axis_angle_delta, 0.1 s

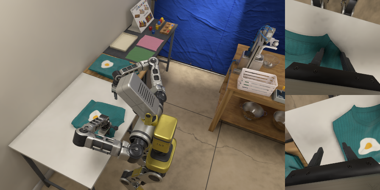R 390 -283 142, 0 0 -100, 6 100 0, 62. L 350 28 16, 0 0 -100, 6 100 0, 52. Base. Camera -155 751 1385, 21 -65 -73, -93 -35 4

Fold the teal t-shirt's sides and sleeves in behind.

right position: 0.1 0.0 0.0
left position: -0.1 0.1 -0.4; rotation: -0.54 0.84 -0.11 0.1; gripper: 5.1
base: 0.0 0.0 0.0
